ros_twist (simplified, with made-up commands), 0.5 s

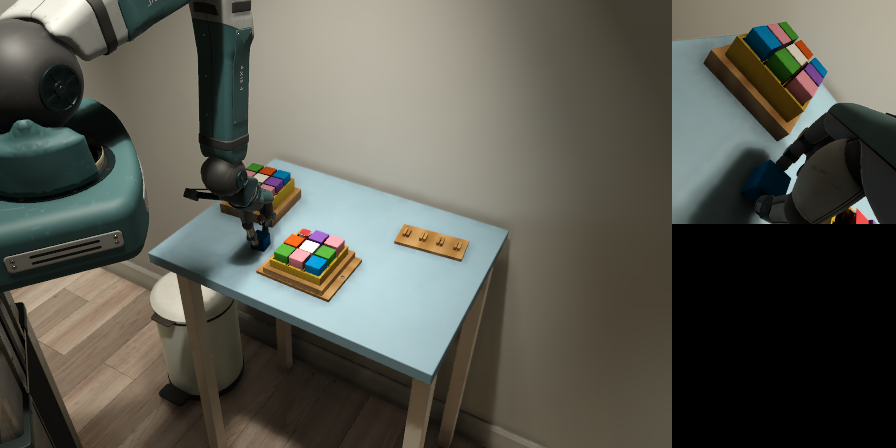R 383 274 33, 3 -4 -100, 74 68 0, 17, tips 15 24 124, 15 70 126, 6 44 74. Base. Camera 103 -634 743, 36 72 -59, 90 -44 2

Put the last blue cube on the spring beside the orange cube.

twist: {linear: {x: 0.000, y: 0.000, z: 0.000}, angular: {x: 0.00, y: 0.00, z: 0.00}}
gripper: {position: 0.000}
thumb: {thumb_x: 0.000, thumb_y: 0.002, thumb_z: -0.002}
index: {index_x: 0.000, index_y: -0.006, index_z: -0.001}
middle: {middle_x: 0.000, middle_y: 0.000, middle_z: -0.007}
cmd_vel: {linear: {x: 0.000, y: 0.000}, angular: {z: 0.000}}
